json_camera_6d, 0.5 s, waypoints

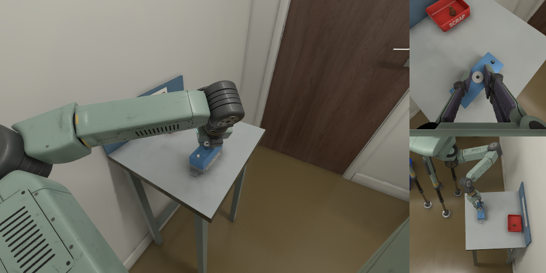R 8 16 574, -11 31 94, 98 -12 15, 25. Base. Camera 460, 0 -78 -63
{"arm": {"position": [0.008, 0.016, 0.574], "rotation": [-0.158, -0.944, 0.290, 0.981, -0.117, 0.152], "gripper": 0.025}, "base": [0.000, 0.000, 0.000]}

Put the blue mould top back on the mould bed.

{"arm": {"position": [0.008, 0.014, 0.573], "rotation": [-0.158, -0.944, 0.291, 0.981, -0.117, 0.153], "gripper": 0.070}, "base": [0.000, 0.000, 0.000]}
